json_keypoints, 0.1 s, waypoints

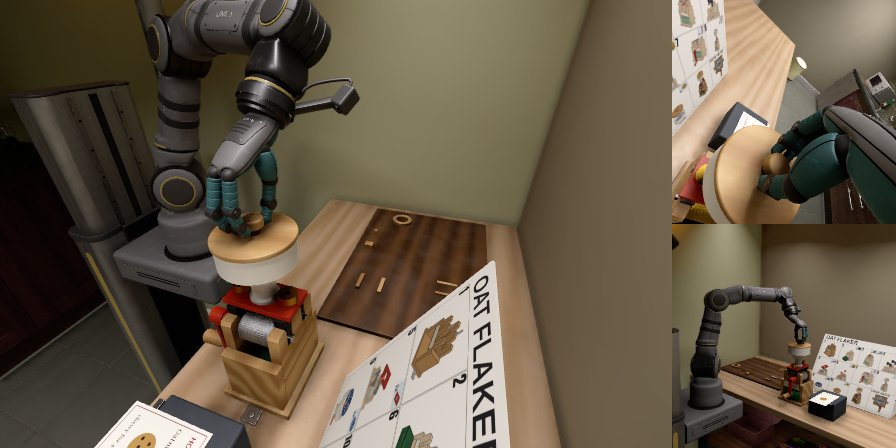R 400 -215 275, 0 -2 -100, -27 -96 2, 23, tips 13 19 104, 18 54 106, 4 54 105. Base. Camera 602 -468 453, -31 80 -51, 94 35 -2
{"arm": {"points": [400.3, -211.9, 394.8, 405.7, -194.3, 274.3, 394.2, -235.4, 275.3], "thumb": [13.2, 18.6, 104.5], "index": [18.1, 53.6, 105.6], "middle": [3.6, 54.3, 105.5]}, "base": [0.0, 0.0, 0.000]}

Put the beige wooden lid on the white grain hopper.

{"arm": {"points": [399.5, -211.1, 419.3, 408.4, -180.9, 298.5, 389.8, -247.2, 300.2], "thumb": [13.1, 5.3, 104.5], "index": [18.1, 69.9, 105.6], "middle": [3.6, 70.4, 105.5]}, "base": [-0.6, 0.0, 0.000]}
